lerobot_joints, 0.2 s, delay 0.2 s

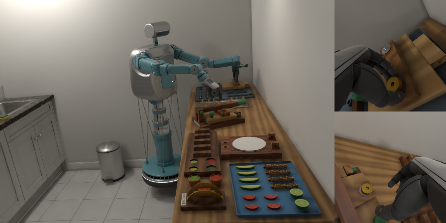R joints 89 35 -82 41 -102 52 -155, 703 -375 186, 4 16 -99, 97 -25 -1, 28, tips 14 17 124, 15 77 125, 6 43 74. L joints 65 13 5 35 -34 -106 101, 545 475 89, -1 -1 -100, 53 -85 0, 34, tips 15 -22 124, 23 -71 125, 7 -71 125. Torso joints 368. Base. Camera 1432 -2074 734, -52 80 -31, 85 51 -11
{"right_j1.pos": 88.8, "right_j2.pos": 35.3, "right_j3.pos": -82.4, "right_j4.pos": 40.7, "right_j5.pos": -102.0, "right_j6.pos": 51.7, "right_j7.pos": -154.9, "right_grip.pos": 30, "right_thumb_x.pos": 14.5, "right_thumb_y.pos": 16.9, "right_thumb_z.pos": 124.2, "right_index_x.pos": 14.8, "right_index_y.pos": 77.5, "right_index_z.pos": 125.4, "right_middle_x.pos": 6.2, "right_middle_y.pos": 43.2, "right_middle_z.pos": 73.7, "left_j1.pos": 64.8, "left_j2.pos": 13.2, "left_j3.pos": 5.1, "left_j4.pos": 34.6, "left_j5.pos": -34.1, "left_j6.pos": -105.8, "left_j7.pos": 101.1, "left_grip.pos": 36, "left_thumb_x.pos": 14.7, "left_thumb_y.pos": -22.2, "left_thumb_z.pos": 124.2, "left_index_x.pos": 23.5, "left_index_y.pos": -71.5, "left_index_z.pos": 124.9, "left_middle_x.pos": 6.9, "left_middle_y.pos": -71.1, "left_middle_z.pos": 125.1, "t1.pos": 368.1, "forward.pos": 0.0, "left.pos": 0.0, "turn_left.pos": 0.0}

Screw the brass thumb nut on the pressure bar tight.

{"right_j1.pos": 88.8, "right_j2.pos": 35.3, "right_j3.pos": -82.4, "right_j4.pos": 40.7, "right_j5.pos": -102.0, "right_j6.pos": 51.7, "right_j7.pos": -155.0, "right_grip.pos": 29, "right_thumb_x.pos": 14.6, "right_thumb_y.pos": 17.3, "right_thumb_z.pos": 124.2, "right_index_x.pos": 14.8, "right_index_y.pos": 77.5, "right_index_z.pos": 125.4, "right_middle_x.pos": 6.2, "right_middle_y.pos": 43.3, "right_middle_z.pos": 73.9, "left_j1.pos": 64.8, "left_j2.pos": 13.2, "left_j3.pos": 5.0, "left_j4.pos": 34.6, "left_j5.pos": -34.0, "left_j6.pos": -105.7, "left_j7.pos": 101.2, "left_grip.pos": 29, "left_thumb_x.pos": 14.7, "left_thumb_y.pos": -26.2, "left_thumb_z.pos": 124.2, "left_index_x.pos": 23.5, "left_index_y.pos": -67.5, "left_index_z.pos": 124.9, "left_middle_x.pos": 6.9, "left_middle_y.pos": -66.2, "left_middle_z.pos": 125.1, "t1.pos": 368.1, "forward.pos": 0.0, "left.pos": 0.0, "turn_left.pos": 0.0}
